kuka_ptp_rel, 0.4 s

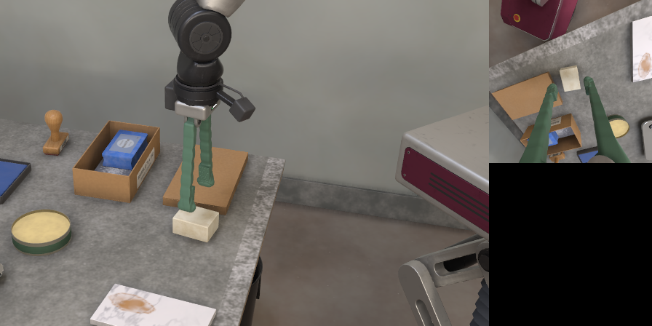R joints -42 49 12 106 -25 26 36, 359 390 79, 1 -1 -100, -59 81 -1, 57. Torso joints 231. Camera -425 867 689, 69 -50 -52, -56 -83 5

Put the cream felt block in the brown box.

PTP_REL {A1 -0.32, A2 0.19, A3 -0.22, A4 0.14, A5 -0.03, A6 -0.37, A7 0.24}
